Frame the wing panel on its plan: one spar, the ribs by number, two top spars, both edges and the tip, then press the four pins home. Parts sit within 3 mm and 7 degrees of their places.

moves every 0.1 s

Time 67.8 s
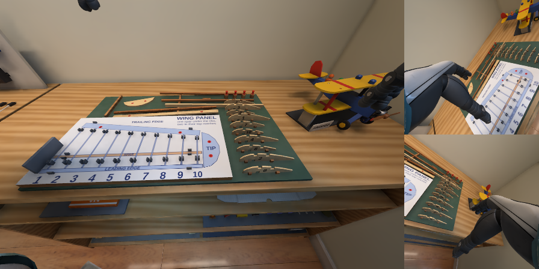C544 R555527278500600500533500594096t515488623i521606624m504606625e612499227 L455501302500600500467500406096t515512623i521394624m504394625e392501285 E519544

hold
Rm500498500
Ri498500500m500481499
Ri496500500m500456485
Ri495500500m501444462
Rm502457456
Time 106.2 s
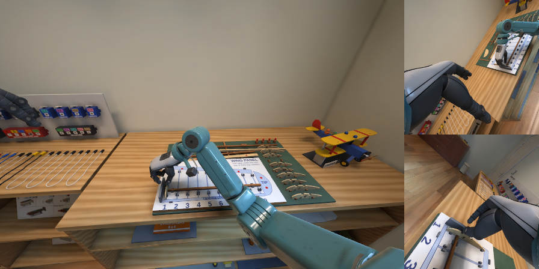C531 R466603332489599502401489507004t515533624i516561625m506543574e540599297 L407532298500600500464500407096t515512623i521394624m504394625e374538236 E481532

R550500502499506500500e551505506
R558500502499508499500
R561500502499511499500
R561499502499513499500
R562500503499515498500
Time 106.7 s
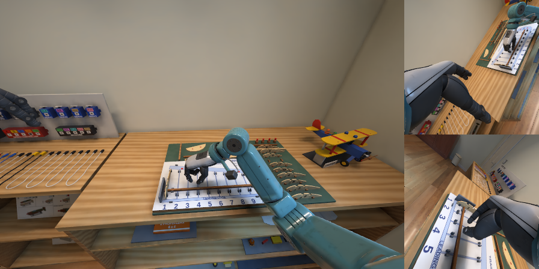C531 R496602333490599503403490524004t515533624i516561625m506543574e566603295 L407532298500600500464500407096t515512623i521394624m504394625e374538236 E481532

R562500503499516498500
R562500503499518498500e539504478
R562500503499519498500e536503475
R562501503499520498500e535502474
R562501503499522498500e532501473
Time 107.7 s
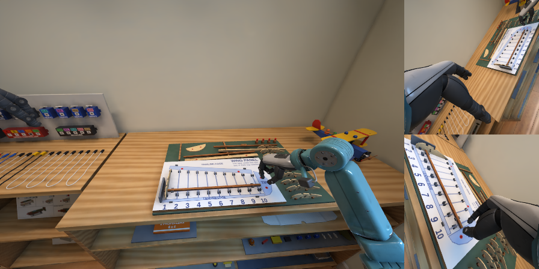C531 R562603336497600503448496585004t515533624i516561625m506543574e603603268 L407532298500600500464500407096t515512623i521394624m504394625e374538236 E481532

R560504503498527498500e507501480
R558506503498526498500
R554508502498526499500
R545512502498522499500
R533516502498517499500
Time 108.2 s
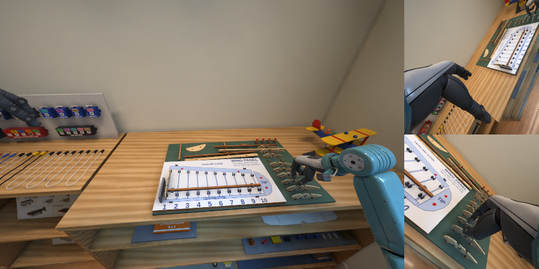C531 R591606337500600501491499600004t515533624i516561625m506543574e605604259 L407532298500600500464500407096t515512623i521394624m504394625e374538236 E481532

R518523501499510500500
R506526500
R500518500
hold
R500501500
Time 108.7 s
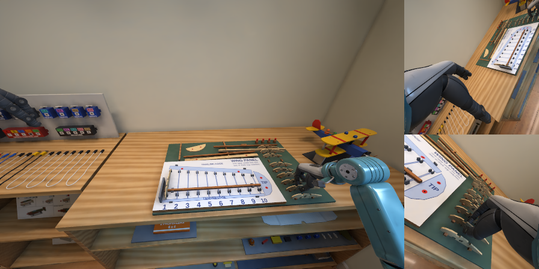C531 R596615337500600500500500600004t515533624i516561625m506543574e603607254 L407532298500600500464500407096t515512623i521394624m504394625e374538236 E481532

hold
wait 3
R500500500500500499500t500505500i500496500
R500499500501500499500
Rt500505500i500495500
Rt500505500i500495500
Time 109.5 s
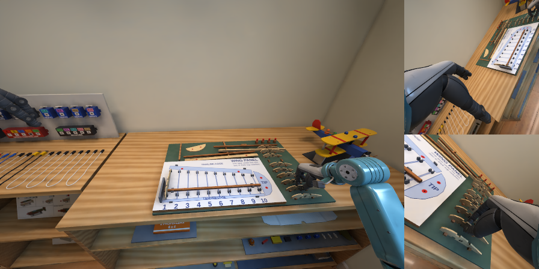C531 R596615337501600501500499600000t515537625i516557625m506543574e603607254 L407532298500600500464500407096t515512623i521394624m504394625e374538236 E481532

Rt500505500i500495500
Rt500505500i501495500
Rt501503499i501496499m500500499
Rt501506497i501493497m500500497
R500498500t501508496i501491495
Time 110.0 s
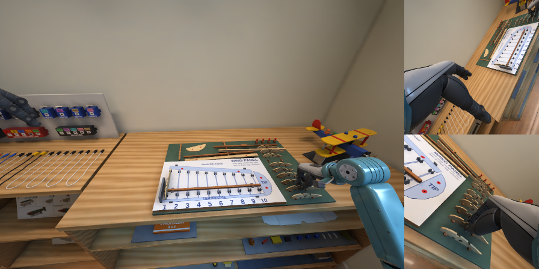C531 R596615337501600501500499600000t515539625i517553626m506543573e603607254 L407532298500600500464500407096t515512623i521394624m504394625e374538236 E481532

R500487500t501510496i501494497m500500497
R497475500500499500500m500500497
R484476500500494500500m500500497
R468484501500488500500
R453489501501483500500t501507498i501492497m500500497
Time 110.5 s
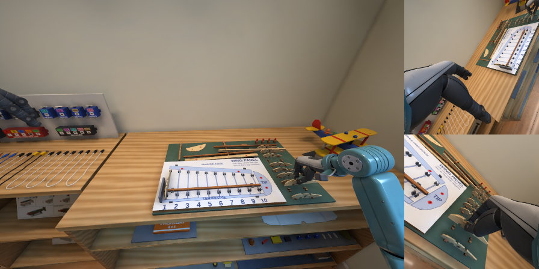C531 R589606338501600501491499600000t515541624i516554625m506543569e605604260 L407532298500600500464500407096t515512623i521394624m504394625e374538236 E481532

R443492500501479501500
R439494500501477501500
R439496501501477501500t501508497m500500497e490499525
R439497501501477501500e486500527
R438497501501476502500e483500528
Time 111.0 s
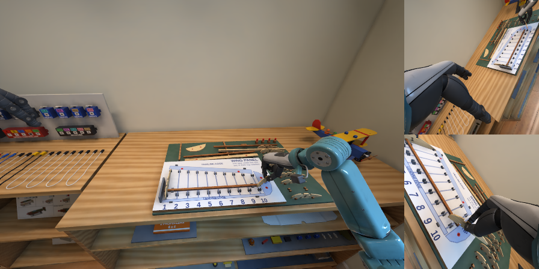C531 R558603338500600503453497588000t515541624i516554625m506544565e601603272 L407532298500600500464500407096t515512623i521394624m504394625e374538236 E481532

R438497501502476502500m500501498e479499529
R437498500501477502500e475500530
R437499501501477502500e470500530
R437499501501477502500e466500529
R438500501501477502500e462499527
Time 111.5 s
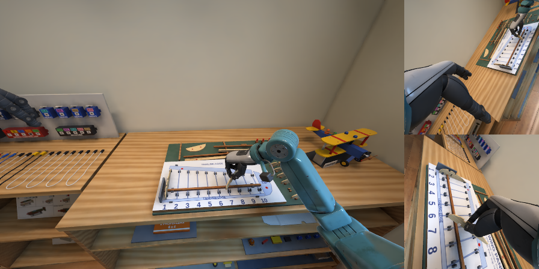C531 R525602338497600504420495560000t515541624i516554625m506545563e587602288 L407532298500600500464500407096t515512623i521394624m504394625e374538236 E481532

R438500501501477502500e460498525
R438500501501477502500e458496523
R438501501501477502500e456493520
R438503500500477502500e456491518
R441504500500478502500e457490515
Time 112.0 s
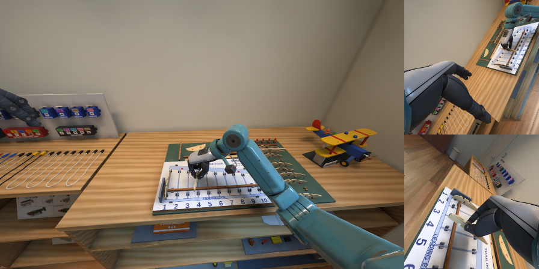C531 R492603338493600502403493522000t515541624i516554625m506545563e564599300 L407532298500600500464500407096t515512623i521394624m504394625e374538236 E481532

R451507501501481502500
R462509501501486502500
R479511500500493501500
R493511500500498501500
R500507500
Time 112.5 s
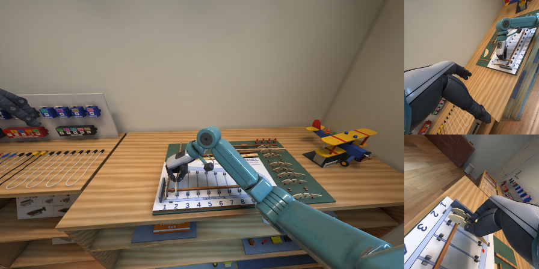C531 R475607338491600501400491501000t515541624i516554625m506545563e552596303 L407532298500600500464500407096t515512623i521394624m504394625e374538236 E481532

hold
hold
hold
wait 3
R501503501
R501506501501500499500
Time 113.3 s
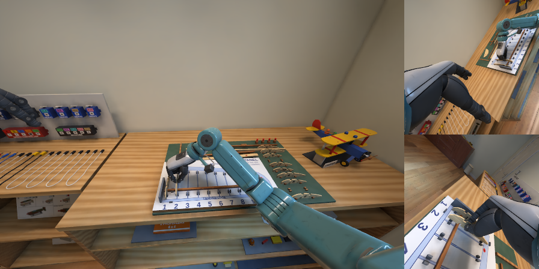C531 R475608338491600501400491501000t515541624i516554625m506545563e553597302 L407532298500600500464500407096t515512623i521394624m504394625e374538236 E481532

R501506500
R500504500
R500502499
R500502498
R500502498
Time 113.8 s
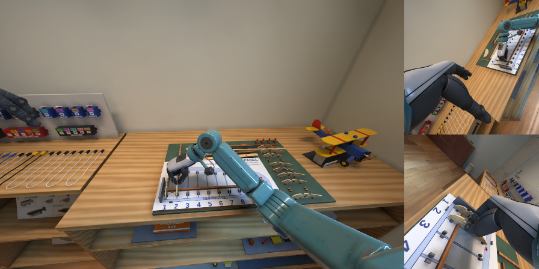C531 R476610338491600502400491501000t515541624i516554625m506545563e553597302 L407532298500600500464500407096t515512623i521394624m504394625e374538236 E481532

hold
R500502500
R500503500
R500503501
R500502501
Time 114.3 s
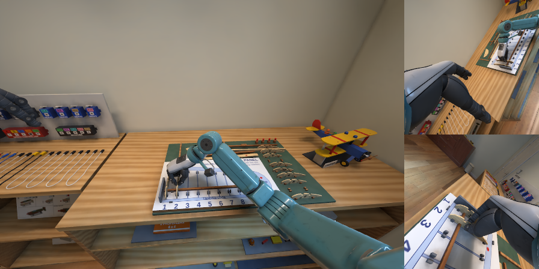C531 R475612338491600502400491501000t515541624i516554625m506545563e553598301 L407532298500600500464500407096t515512623i521394624m504394625e374538236 E481532

hold
Rt502507498i502491497
hold
hold
Rt500504499i500496498
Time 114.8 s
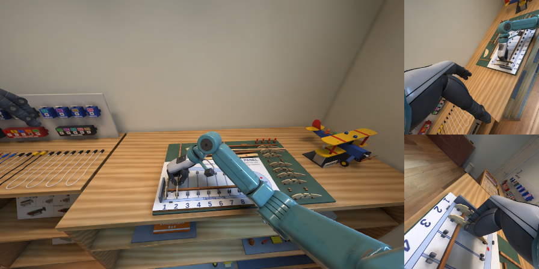C531 R475612338491600502400491501000t516540624i517554625m506545563e553598301 L407532298500600500464500407096t515512623i521394624m504394625e374538236 E481532

Rt499500500i499500500
Rt499499500i499501500
Rt500499500i500502500
Rt500498500i500502500
Rt501497500i500503500
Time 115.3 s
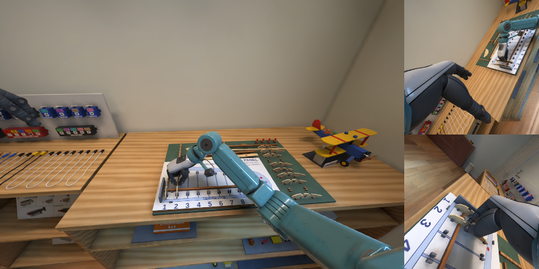C531 R475612338491600502400491501000t515539624i516556626m506545563e553598301 L407532298500600500464500407096t515512623i521394624m504394625e374538236 E481532

Rt500495500i499505500m500500502
Rm500499507
Rt500497500m500500505
Rm500500503
Rt500499500m500499504
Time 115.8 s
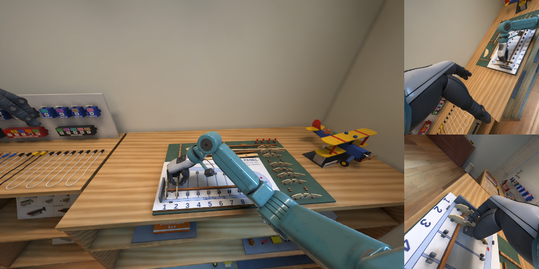C531 R475612338491600502400491501004t515534624i515561626m506544569e553598301 L407532298500600500464500407096t515512623i521394624m504394625e374538236 E481532

Rm500499505
Rm500500505
Rm500500502
Rm500500501
R500494500
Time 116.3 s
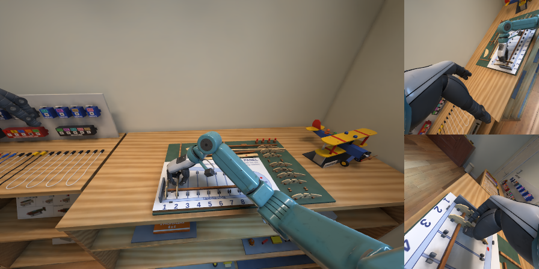C531 R475612338491600502400491501004t515533624i515561626m506543574e553598301 L407532298500600500464500407096t515512623i521394624m504394625e374538236 E481532

R500482500
R507477504500503500500
R521481510500508500500
R535489518500513499500
R546494523499517499500
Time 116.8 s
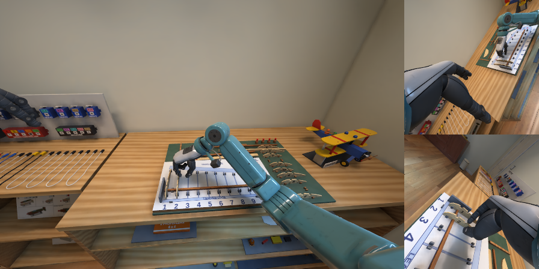C531 R484603342492600503401492511004t515533624i515561626m506543574e558595304 L407532298500600500464500407096t515512623i521394624m504394625e374538236 E481532

R551496526499520499500
R553497527500521499500
R553498527500521498500
R553499526499520498500e526499494
R553500526499520499500
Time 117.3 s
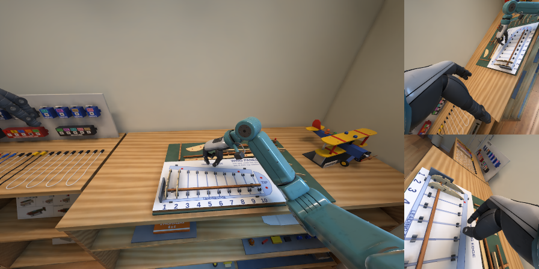C531 R512602357495600504412494547004t515533624i515561626m506543574e575595301 L407532298500600500464500407096t515512623i521394624m504394625e374538236 E481532

R553500527499521499500
R553500527499521499500
R553501527499521499500
R553501527499521499500
R553501527500520498500
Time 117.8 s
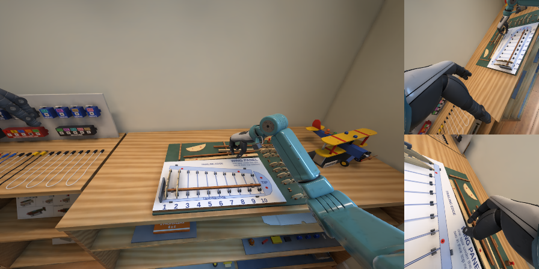C531 R541602371497600503437496577004t515533624i515561626m506543574e586592299 L407532298500600500464500407096t515512623i521394624m504394625e374538236 E481532

R553502526500520499500
R553503526499521499500
R552503527499521499500
R553503527499521499500
R552504526499520499500
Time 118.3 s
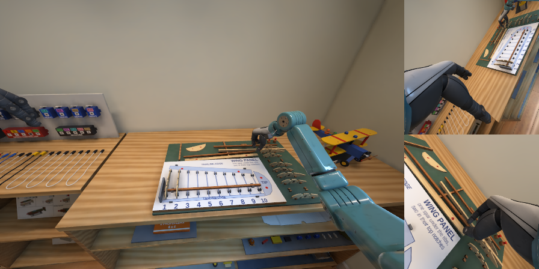C531 R569603385499600501470499595004t515533624i515561626m506543574e592587300 L407532298500600500464500407096t515512623i521394624m504394625e374538236 E481532

R552505526500520499500
R546508524500518499500
R537511519500515499500
R524516513500510500500
R510523506
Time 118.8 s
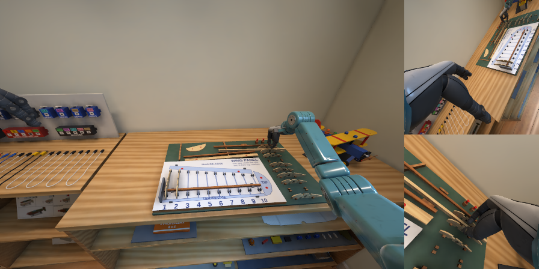C531 R591608396499600500499500600004t515533624i515561626m506543574e592581303 L407532298500600500464500407096t515512623i521394624m504394625e374538236 E481532

R501522502
R499512500
hold
hold
hold
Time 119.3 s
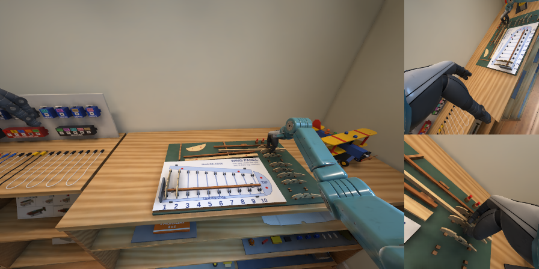C531 R592614397500600500500500600004t515533624i515561626m506543574e591583303 L407532298500600500464500407096t515512623i521394624m504394625e374538236 E481532

hold
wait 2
R500500501500500499500t500504500i501495500
R501500502
Rt500504500i501495500
Rt500504500i500494500
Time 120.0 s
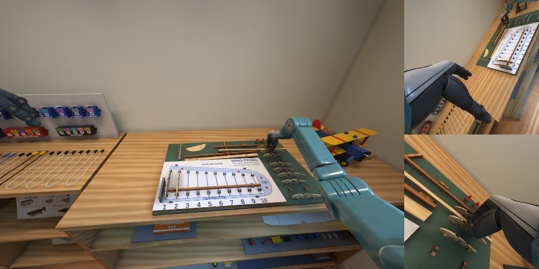C531 R592614397501600500500500600000t515537624i516556626m506543574e591582303 L407532298500600500464500407096t515512623i521394624m504394625e374538236 E481532

Rt500504500i500495500
Rt500504500i500495499
Rt500501500
Rt500505498i501493498m500500499
Rt501509496i502490496m500500497
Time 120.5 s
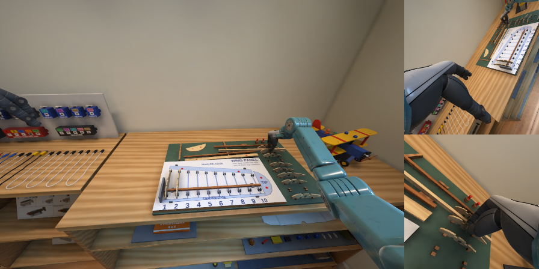C531 R592614397501600500500500600000t515538625i516553626m506543574e591582303 L407532298500600500464500407096t515512623i521394624m504394625e374538236 E481532

R500498500
R500487500t501510497i502490497m500500497
R498475499500499500500m500500497
R486476492501494500500m500500497
R472483485501488500500i501489496m500500497
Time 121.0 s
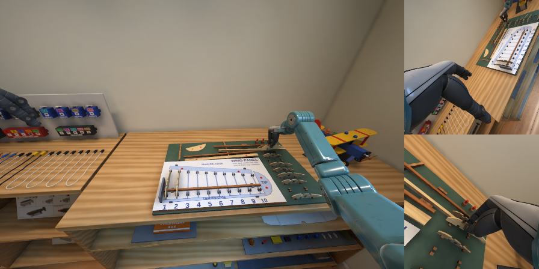C531 R590606396501600501496499600000t515539624i517552626m506543569e592581303 L407532298500600500464500407096t515512623i521394624m504394625e374538236 E481532

R459490477501483500500
R450492473501479501500m500500497
R446494471501477501500
R445495470501477501500
R445497470500476501500t502509497i502490497m500501498
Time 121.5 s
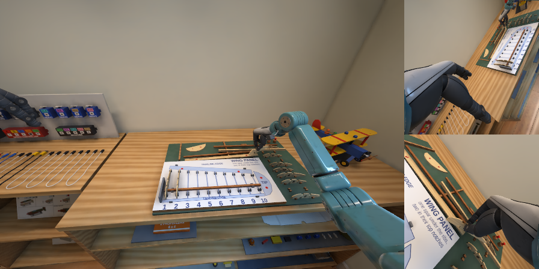C531 R564602382500600504460497592000t515539624i517552626m506543565e592588298 L407532298500600500464500407096t515512623i521394624m504394625e374538236 E481532

R445498470500476501500
R445498471500477501500e485511500
R445498471500477502500t502510497i501491497m500501499
R445498471501477502500
R445499471501477502500
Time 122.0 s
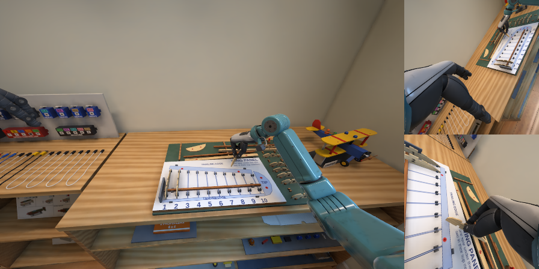C531 R535601366497600505426495567000t515538625i517551625m506545563e585593298 L407532298500600500464500407096t515512623i521394624m504394625e374538236 E481532

R446500470500477501500
R446500470500477501500
R446501471500477502500
R446502471500477502500
R447502472500477502500
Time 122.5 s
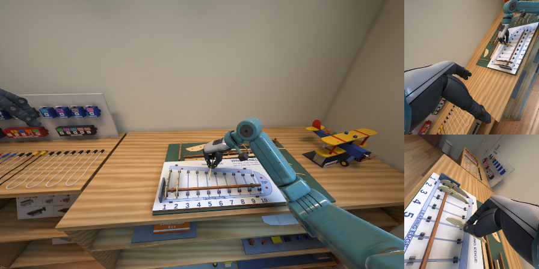C531 R505602350493600503405493530000t515538625i517551625m506545563e572595301 L407532298500600500464500407096t515512623i521394624m504394625e374538236 E481532

R449504473500478502500
R457507477500482502500e470503502
R467509482500486501500
R482511490500492501500
R494511497i501493497
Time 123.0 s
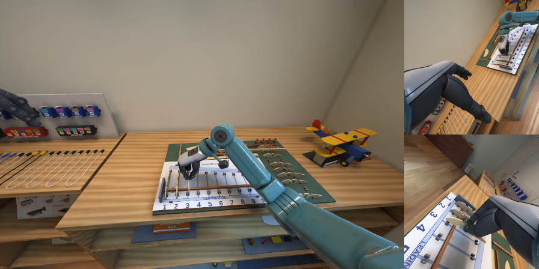C531 R485605339491600501400491500000t515538625i517551625m506545563e560597302 L407532298500600500464500407096t515512623i521394624m504394625e374538236 E481532

R500507500
hold
hold
hold
R501500500
hold
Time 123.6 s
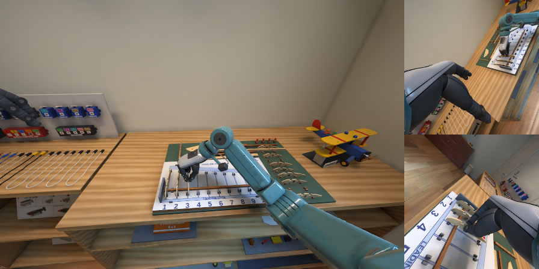C531 R485607339490600501400490500000t515537625i517550625m506545563e560598302 L407532298500600500464500407096t515512623i521394624m504394625e374538236 E481532

hold
hold
R498501500499504497500t503512496i501494498
R497502500499507494500
R497503500499506496500
R499503500
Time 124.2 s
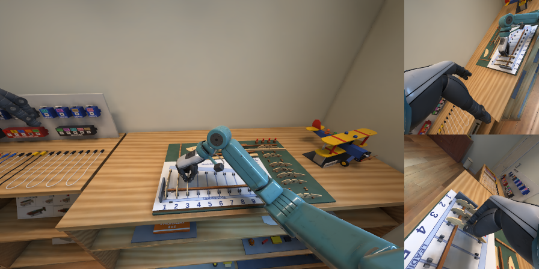C531 R485608339495600500400495508000t516538625i517550625m506545563e559597302 L407532298500600500464500407096t515512623i521394624m504394625e374538236 E481532

R500504500
R500503500
R500502500
R500501499
R500501498
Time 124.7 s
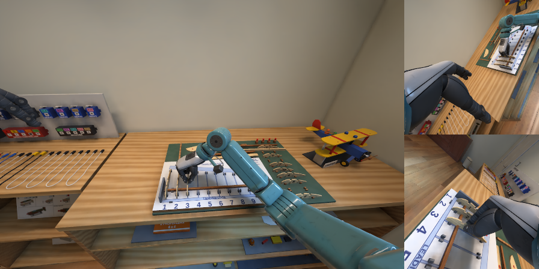C531 R485609339495600500400495508000t516538625i517551625m506545563e559598302 L407532298500600500464500407096t515512623i521394624m504394625e374538236 E481532

R500502498
R500503499
R500503501
R500503501500500499500
R500502501
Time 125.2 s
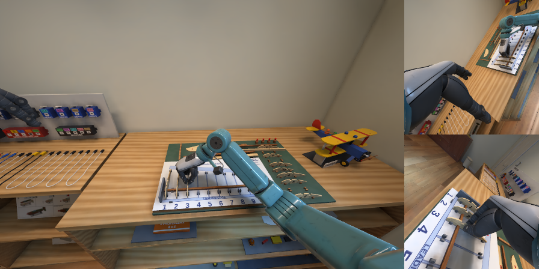C531 R485611339496600500400496508000t515538625i517551625m506545563e559598301 L407532298500600500464500407096t515512623i521394624m504394625e374538236 E481532

hold
hold
hold
Rt501506498i500497499
Rt500499500i500501500
hold
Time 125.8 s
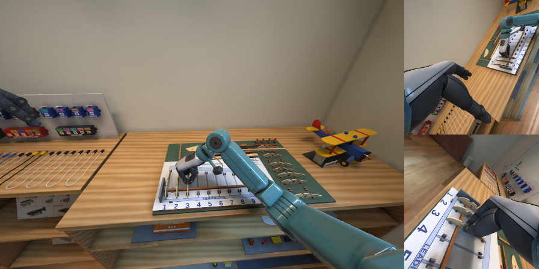C531 R485611339496600500400496508000t515536625i517551625m506545563e559598301 L407532298500600500464500407096t515512623i521394624m504394625e374538236 E481532

Rt501499500i500502501
Rt500499500i499503501
Rt500498499i499505501
Rt500493499i498511500m500499504
Rt500494500i499511500m500500506
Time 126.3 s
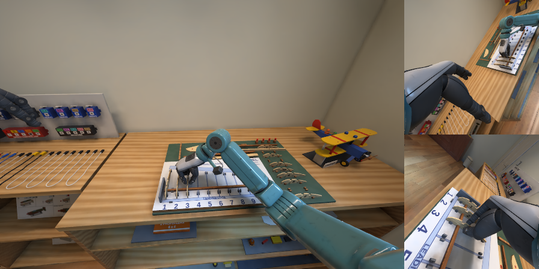C531 R485611339496600500400496508004t515532624i516556626m506544565e559598301 L407532298500600500464500407096t515512623i521394624m504394625e374538236 E481532

Rt500497500i499508500m500500506
Rt500502500i500503499m500500502
Rm500498504
Rt500503500m500499504
Rm500499504
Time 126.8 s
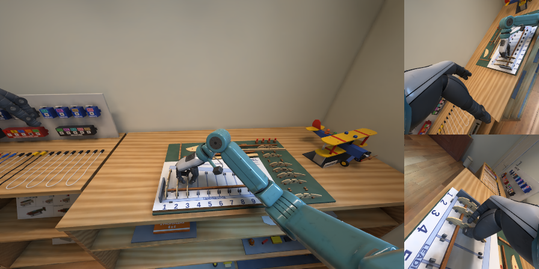C531 R485611339496600500400496508005t515532624i516561625m506543572e559598301 L407532298500600500464500407096t515512623i521394624m504394625e374538236 E481532

hold
Rm500500501
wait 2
Rm500500501
hold
R500493500
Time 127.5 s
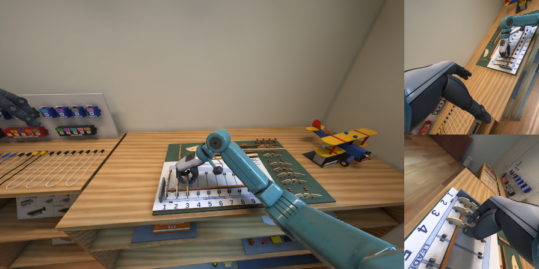C531 R485611339496600500400496508005t515533624i516561625m507543574e559598301 L407532298500600500464500407096t515512623i521394624m504394625e374538236 E481532

R500482500
R510478501500504500500
R527483503500510500500
R544489506500516500500
R556494508500521499500
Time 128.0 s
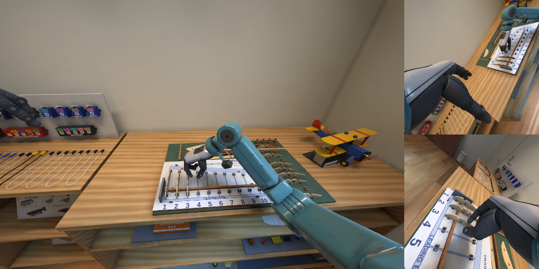C531 R495602340496600501402496521005t515533624i516561625m507543574e566597302 L407532298500600500464500407096t515512623i521394624m504394625e374538236 E481532

R561497509500524499500e541507483
R563498509499525499500e540506480
R563499509499525499500e539503479
R563500509499524499500
R563502509499524499500
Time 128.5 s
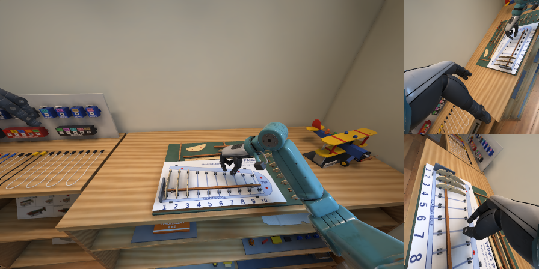C531 R529601345497600501422497562005t515533624i516561625m507543574e588599291 L407532298500600500464500407096t515512623i521394624m504394625e374538236 E481532

R562502509500525499500
R562502509500525499500e526499476
R563503508499524499500e521500478
R563504508499524499500e518499479
R563505509499524498500e515499481
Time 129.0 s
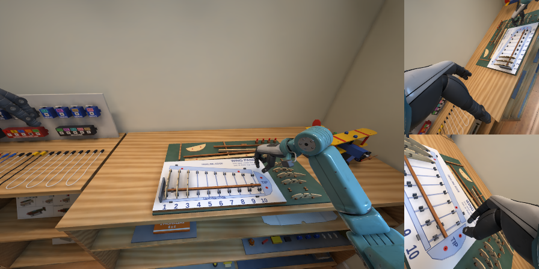C531 R562602350498600501457498590005t515533624i516561625m507543574e602598278 L407532298500600500464500407096t515512623i521394624m504394625e374538236 E481532

R562507509499524499500
R561509509499524499500
R553511508499521499500
R542513506499517499500
R527519504500511499500
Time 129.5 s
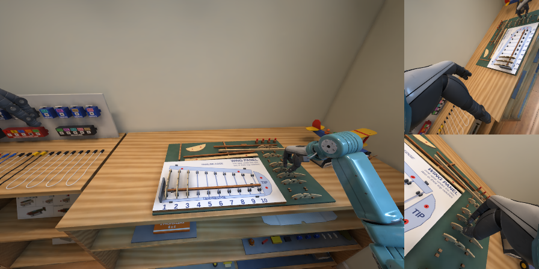C531 R592607354499600500496500600005t515533624i516561625m507543574e606598271 L407532298500600500464500407096t515512623i521394624m504394625e374538236 E481532

R511525502500505499500
R502522500
hold
hold
R499500500
hold
